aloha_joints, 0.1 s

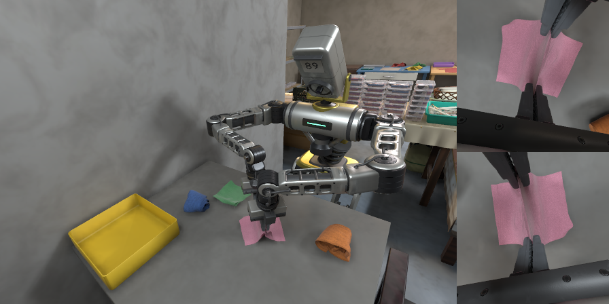R joints 88 33 -95 109 81 -75 27, 422 -63 61, 12 15 -98, 77 -64 0, 3. L joints 89 14 -96 72 102 -80 -73, 486 11 62, -12 -15 -98, -77 64 0, 3. Torso joints 331. Base. Camera 943 330 637, -63 -63 -45, -68 73 -8
[1.556, 0.242, -1.678, 1.259, 1.775, -1.401, -1.269, 0.03, 1.529, 0.576, -1.651, 1.908, 1.416, -1.313, 0.470, 0.03, 0.331, 0.000, 0.000, 0.000]

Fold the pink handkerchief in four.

[1.563, 0.243, -1.674, 1.261, 1.776, -1.409, -1.266, 0.04, 1.536, 0.578, -1.645, 1.911, 1.427, -1.323, 0.470, 0.03, 0.331, 0.000, 0.000, 0.000]
